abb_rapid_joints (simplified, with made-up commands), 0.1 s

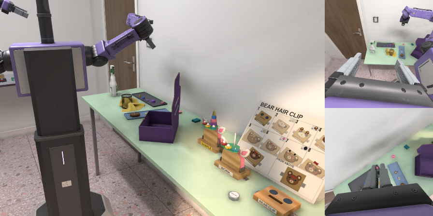R joints 44 132 145 114 43 123 55, 262 -640 435, -15 -59 -79, -97 26 0, 11. L joints 135 58 88 97 129 79 -61, 439 109 637, 17 -87 -47, -98 -12 -15, 94. Torso joints 756. Base. Camera -1431 -24 647, 87 -35 -34, -37 -93 0
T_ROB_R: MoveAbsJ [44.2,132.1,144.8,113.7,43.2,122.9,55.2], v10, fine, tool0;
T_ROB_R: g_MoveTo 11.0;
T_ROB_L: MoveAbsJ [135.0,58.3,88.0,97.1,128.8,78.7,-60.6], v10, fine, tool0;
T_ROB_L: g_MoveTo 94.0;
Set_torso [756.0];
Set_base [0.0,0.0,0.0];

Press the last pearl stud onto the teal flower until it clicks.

T_ROB_R: MoveAbsJ [44.9,132.5,144.4,114.0,43.3,122.7,55.0], v500, fine, tool0;
T_ROB_R: g_MoveTo 0.0;
T_ROB_L: MoveAbsJ [135.3,58.5,88.1,97.6,128.8,78.6,-60.2], v300, fine, tool0;
Set_base [-49.2,1.6,-4.2];
